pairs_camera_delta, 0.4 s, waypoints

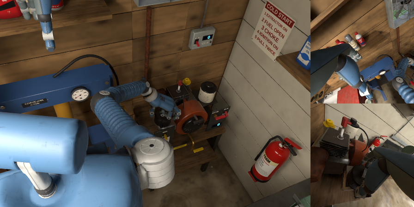R 54 75 1733, -5 66 75, 100 7 1, 125, tips 23 -1 198, 44 150 200, 12 150 200, -18 67 97. L -353 -245 845, -6 65 75, 38 71 -59, 154, tips 26 17 196, 37 -167 199, 7 -168 200, -22 -168 194. Camera 1438, 6 -65 -76

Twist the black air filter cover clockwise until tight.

R: position x=+1 y=-11 z=-12 rotation rx=+0.0 ry=-0.1 rz=+0.0 grip=+1 thumb thumb_x=+3 thumb_y=+0 thumb_z=+0 index index_x=-1 index_y=+0 index_z=+0 middle middle_x=+0 middle_y=+1 middle_z=+0 ring ring_x=+0 ring_y=-2 ring_z=+9 | L: position x=+0 y=+0 z=+0
